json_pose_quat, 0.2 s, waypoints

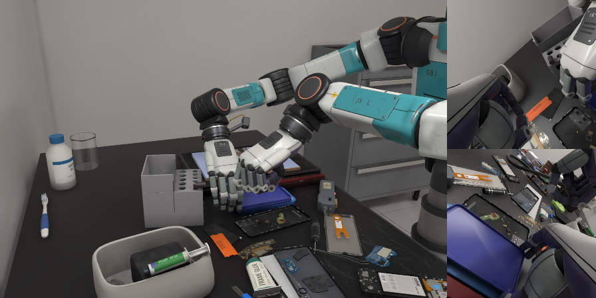R 562 -101 780, 0 -1 -100, 3 100 -1, 68, tips 16 5 123, 21 91 122, 4 85 123, -12 81 120, -28 82 106. L 559 36 851, 5 0 -100, -100 0 -5, 0, tips 18 -41 103, 20 -52 102, 7 -33 72, -8 -29 66, -17 -31 59. Camera 840 647 1198, -31 -88 -35, -94 33 0
{"right": {"position": [0.562, -0.101, 0.780], "rotation": [0.000, 0.017, 1.000, -0.003], "gripper": 0.068, "thumb": [0.016, 0.005, 0.123], "index": [0.021, 0.091, 0.122], "middle": [0.004, 0.085, 0.123], "ring": [-0.012, 0.081, 0.120], "little": [-0.028, 0.082, 0.106]}, "left": {"position": [0.559, 0.036, 0.851], "rotation": [0.016, -0.706, 0.708, -0.017], "gripper": 0.000, "thumb": [0.018, -0.041, 0.103], "index": [0.020, -0.052, 0.102], "middle": [0.007, -0.033, 0.072], "ring": [-0.008, -0.029, 0.066], "little": [-0.017, -0.031, 0.059]}}

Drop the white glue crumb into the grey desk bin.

{"right": {"position": [0.563, -0.100, 0.779], "rotation": [0.000, 0.016, 1.000, -0.003], "gripper": 0.053, "thumb": [0.017, 0.017, 0.122], "index": [0.021, 0.076, 0.124], "middle": [0.004, 0.084, 0.123], "little": [-0.028, 0.082, 0.107]}, "left": {"position": [0.604, 0.054, 0.855], "rotation": [0.025, -0.706, 0.707, -0.027], "thumb": [0.018, -0.044, 0.102], "index": [0.020, -0.049, 0.100], "middle": [0.007, -0.032, 0.073], "ring": [-0.009, -0.030, 0.065], "little": [-0.016, -0.031, 0.059]}}
